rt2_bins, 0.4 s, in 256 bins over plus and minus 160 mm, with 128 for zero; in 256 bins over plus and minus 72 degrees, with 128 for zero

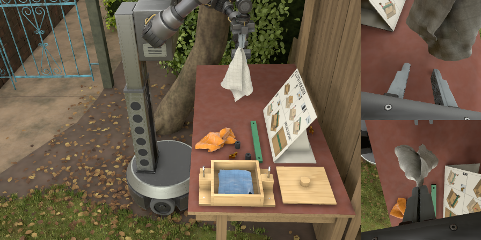R 479 -103 1177, 0 -1 -100, 98 19 0, 2. L 494 43 953, 2 -74 -67, -100 -2 0, 37. Base. Camera 359 -1811 1968, -10 80 -59, 99 9 -5

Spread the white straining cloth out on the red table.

0 128 128 128 128 128 110 255 128 128 128 128 128 128 169 128 128 128
